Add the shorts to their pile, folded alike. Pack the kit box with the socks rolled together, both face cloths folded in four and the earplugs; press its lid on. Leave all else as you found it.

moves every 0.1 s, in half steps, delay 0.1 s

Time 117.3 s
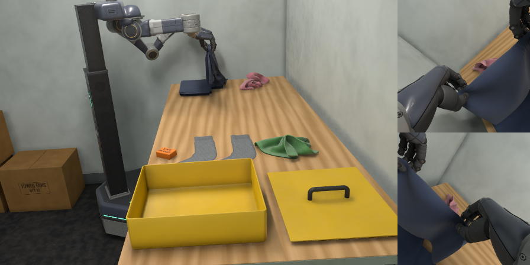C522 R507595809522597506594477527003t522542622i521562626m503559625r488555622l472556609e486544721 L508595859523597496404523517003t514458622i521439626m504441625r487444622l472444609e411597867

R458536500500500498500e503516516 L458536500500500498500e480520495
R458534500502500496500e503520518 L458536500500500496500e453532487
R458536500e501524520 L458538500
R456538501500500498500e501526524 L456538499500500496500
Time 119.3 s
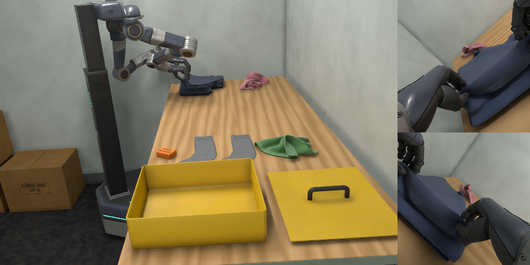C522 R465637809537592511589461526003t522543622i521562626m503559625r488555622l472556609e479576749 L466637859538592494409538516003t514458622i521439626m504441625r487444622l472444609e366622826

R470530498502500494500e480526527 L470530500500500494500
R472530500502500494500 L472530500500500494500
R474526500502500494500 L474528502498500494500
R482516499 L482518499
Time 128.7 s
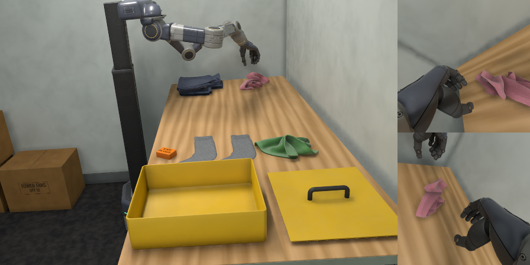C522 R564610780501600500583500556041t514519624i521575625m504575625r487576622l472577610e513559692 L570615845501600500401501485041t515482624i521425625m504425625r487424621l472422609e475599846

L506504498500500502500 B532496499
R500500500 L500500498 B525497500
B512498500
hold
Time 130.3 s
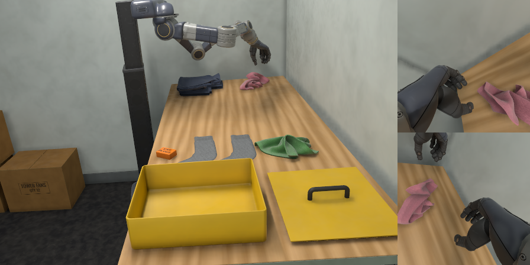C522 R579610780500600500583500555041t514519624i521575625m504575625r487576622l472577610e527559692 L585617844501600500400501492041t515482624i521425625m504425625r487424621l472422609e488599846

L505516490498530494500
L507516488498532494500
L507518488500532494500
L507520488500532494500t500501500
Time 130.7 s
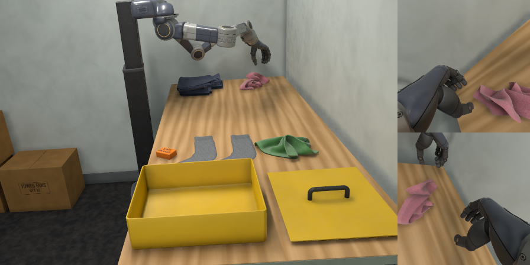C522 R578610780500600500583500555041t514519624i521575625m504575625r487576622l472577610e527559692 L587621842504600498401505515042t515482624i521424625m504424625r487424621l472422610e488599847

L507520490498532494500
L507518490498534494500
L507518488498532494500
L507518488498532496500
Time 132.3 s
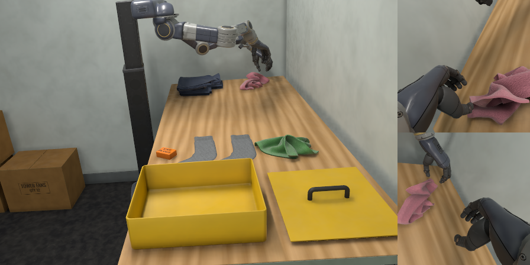C522 R579610780500600500583500555041t514519624i521575625m504575625r487576622l472577610e527559692 L593635836510599491427514567043t515482624i521424625m504424625r487424621l472422609e495592847

L500530500t500494499i500503500
L498530500t499500500i499500500m501500500r500502500l500502500
L498530500t500501500i500501500m500501500
L498530500t500502500m501500500
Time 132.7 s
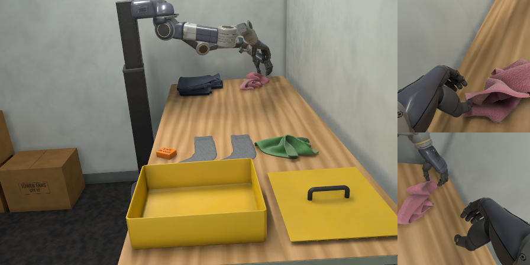C522 R579610780500600500583500555041t514519624i521575625m504575625r487576622l472577610e527559692 L593642836510599491427514567036t515478624i521427625m504426625r487426621l472424609e496591846

L498528500t501496500i500502500m500501500r500505500l500505500
L498524498t500501500i500499500r500501500l500502500
L498512498t500496500i500502500m500502500r500504500l501504500
Lt500502500i500499500m500501500r500498500l501498500
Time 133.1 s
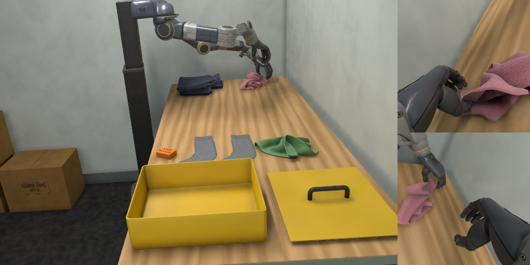C522 R579611780500600500583500555041t514519624i521575625m504575625r487576622l472577610e527559692 L594649836510599491427514567035t515477624i521427625m504427625r487429621l472427610e497591844

Li500501500
Lt500501500r500501500l500500499
Lt500494500i500503500m500501500r500505500l500505500
Lt500498500i500502500m500502500r500501500l500501500
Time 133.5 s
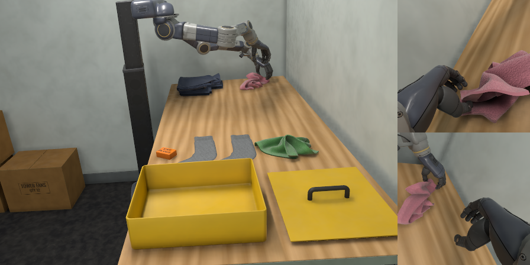C522 R578610780500600500583500555041t514519624i521575625m504575625r487576622l472577610e527559692 L594649836510599491427514567035t515478624i521428625m504428625r487429621l473427609e497591844

Lt500494499i500504500m500502500r500503500l500504500
Lt500499500i500502500m500504500r500501500l499500500
L496498498t500497500m500501500r500504500l500503500
Lt500500501i500502500m500503500r500502500l500501500
Lt500498500m500501500r500504500l500504500
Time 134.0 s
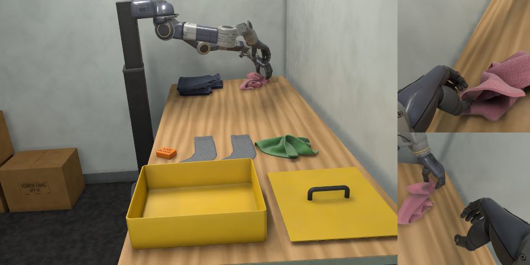C522 R579610780500600500583500555041t514519624i521575625m504575625r487576622l472577610e527559692 L594649836510599491427514567026t515472624i521432625m504431625r487434621l472431609e497591844

Lt501491498i500506499m500503499r500504500l500504500
Lt500497500i500501500m500501500r500502500
Lt500493498i500503499m500502499r500502500l500502500
Lt499503501i500499501m500499501
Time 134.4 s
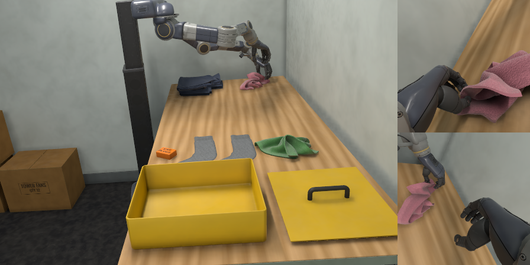C522 R579611780500600500583500555041t514519624i521575625m504575625r487576622l472577610e527559692 L594649836510599491427514567018t516467624i521436625m504433625r487437621l472435609e497591844

Lt500495499i500503500m500501500l500502500
Lt501489496i500507498m500503499r500501500
Lt502483494i500510497m500506498r500502500l500502500
hold
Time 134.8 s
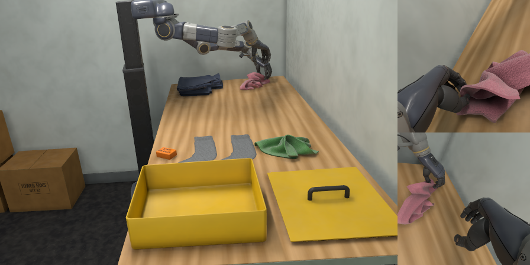C522 R579610780500600500583500555041t514519624i521575625m504575625r487576622l472577610e527559692 L594649836510599491427514567006t516459621i521441624m504436624r487439621l472437609e497591844

hold
Li499506498m500502500r500501500l500501500
Lr500501500
Lt501492497r500502500l500502500
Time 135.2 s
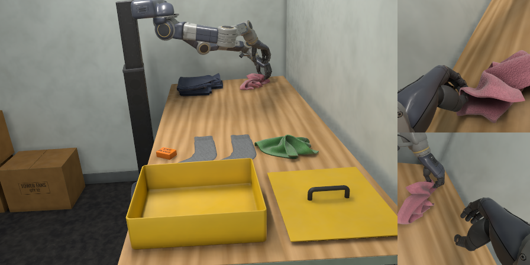C522 R579610780500600500583500555041t514519624i521575625m504575625r487576622l472577610e527559692 L594649836510599491427514567001t516456620i521442624m504440623r487441621l472439609e497591844

Li500507498m500501500
Lm500501500
Lt501492497i500508498r500501500
Lm500501500l501501500
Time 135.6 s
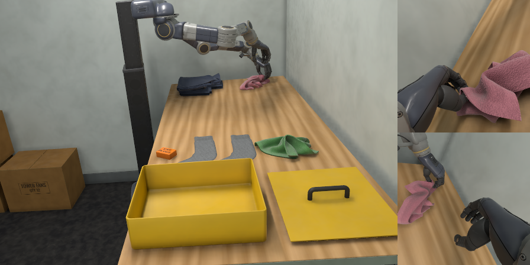C522 R579610780500600500583500555041t514519624i521575625m504575625r487576622l472577610e527559692 L594649836510599491427514567000t516456621i521442624m504441623r487442621l472440609e497591844

Lt501491497r500501500
Lm500502500l500501500
Li499509498r500501500l500501500
Lt501490496i499509497r500501500l500501500
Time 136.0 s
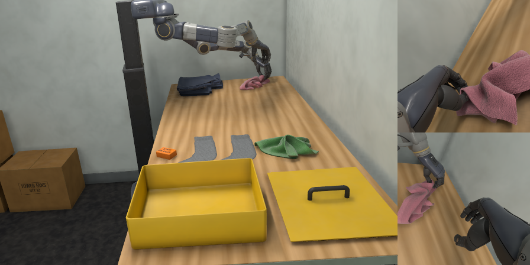C522 R579610780500600500583500555041t514519624i521575625m504575625r487576622l472577610e527559692 L594649836510599491427514567000t516456621i521442625m504442624r487443621l472441609e497591844

Li499510497m500502499r500502500l500502500
Lt501489496
hold
L496496498
L496482498t501488495m500502499r500501500
L494466498i500511496
L494458498l500501500
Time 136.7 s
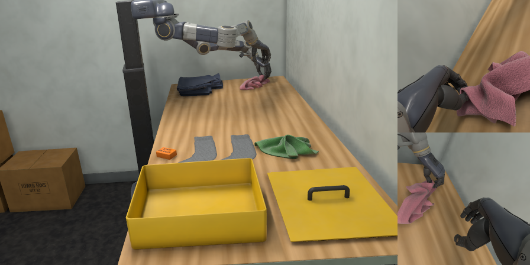C522 R579611780500600500583500555041t514519624i521575625m504575625r487576622l472577610e527559692 L594647836510599491427514567000t516456622i521442625m504442623r487446621l472444609e497591844

L492456496
L492454496m500502500
L490454497
L488454495500498502500e495498512
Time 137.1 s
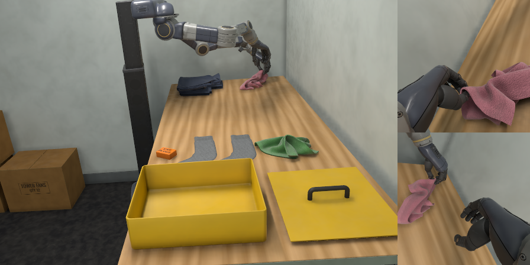C522 R578610780500600500583500555041t514519624i521575625m504575625r487576622l472577610e527559692 L593638836510599491427514567000t516456622i522442625m504443623r487446621l472444609e495593846

L487454491500496502500m500502499
L485452491502496502500
L483450489502496502500
L483450487500496502500
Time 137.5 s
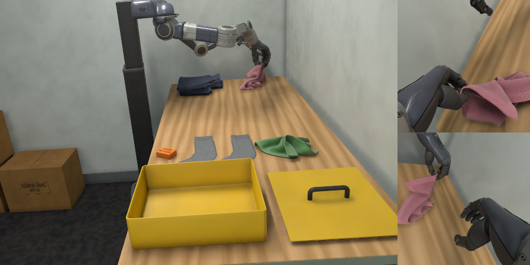C522 R579610780500600500583500555041t514519624i521575625m504575625r487576622l472577610e527559692 L590628834509599492426513566000t516456622i522442625m504443624r487446621l472445609e493594848

L481452487500496502500
L479454485502494502500
L477456483
L477458483502496502500
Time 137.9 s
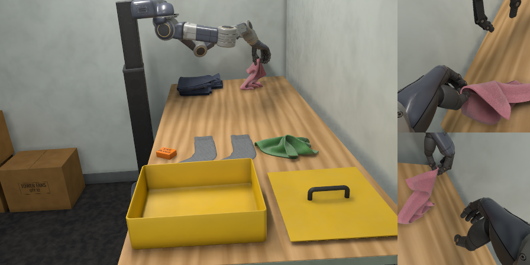C522 R579611780500600500583500555041t514519624i521575625m504575625r487576622l472577610e527559692 L587618832509599493423511563000t516456622i522442625m504443624r487446621l472445609e491595849

L477458483500496502500
L477460481500496502500
L477462481502496502500
L477466481502496502500
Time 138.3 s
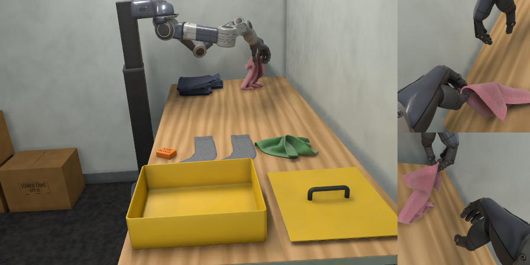C522 R579611780500600500583500555041t514519624i521575625m504575625r487576622l472577610e527559692 L582609828508600494421510560000t516456622i522442625m504443624r487446621l472445609e491595849

L479470485
L487482491
hold
L498498498
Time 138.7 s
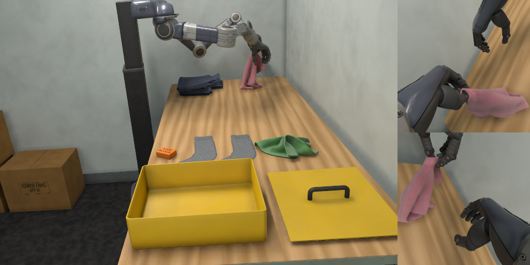C522 R578610780500600500583500555041t514519624i521575625m504575625r487576622l472577610e527559692 L578603825507600495420509559000t516456622i522442625m504443624r487446621l472445609e491596849

hold
hold
hold
R485486489502500496500 L492482496500498500500
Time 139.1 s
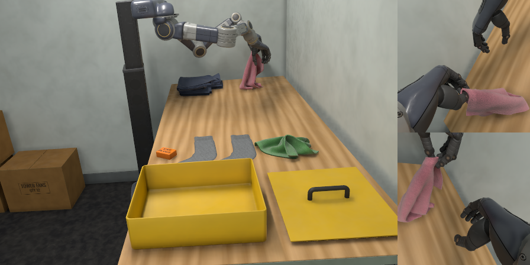C522 R579611780500600500583500555041t514519624i521575625m504575625r487576622l472577610e527559692 L578603825507600495420509559000t516456622i522442625m504443624r487446621l472445609e491595849

R475472475506500492500 L488464493500496502500
R470464468508500492500 L483454489502494502500
R468464466506502492500 L483454487502494502500
R468462466505502490500 L483452489502496502500
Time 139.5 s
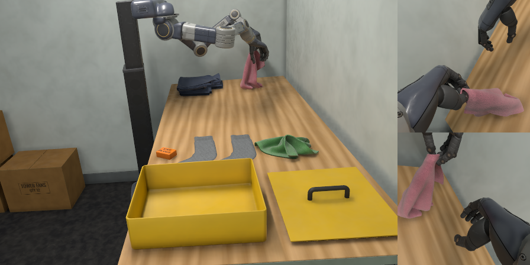C522 R575606776505600503583494555041t514519624i521575625m504575625r487576622l472577610e524558685 L576597824506600495418508557000t516456622i522442625m504443624r487446621l472445609e492594849

R466460466507500490500e473490449 L483450491502496502500
R464458466507500490500 L481448491502494502500e517474509
R464458464507500488500 L481444489500494504500
R462458462507502488500 L479444489500494504500
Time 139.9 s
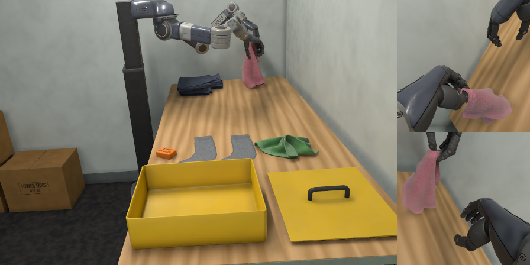C522 R568597769513599508583484554041t514519624i521575625m504575625r487576622l472577610e518556674 L573586821505600497416506553000t516456622i522442625m504443624r487446621l472445609e495589850

R462458462507502490500 L479444487502494502500
R464458462507500490500 L481446489502494502500
R464458462507500488500 L481446489502494502500
R464460464507500490500e453496457 L481446489500496502500
